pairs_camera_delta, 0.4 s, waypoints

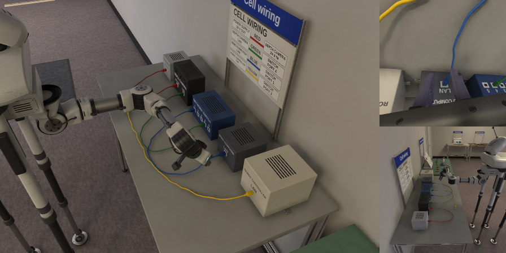R 57 134 1223, 35 39 85, -76 -41 50, 30. Base. Camera 999, 0 -76 -66

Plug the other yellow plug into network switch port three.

position x=-104 y=-66 z=+92 rotation rx=-0.2 ry=-12.7 rz=-10.1
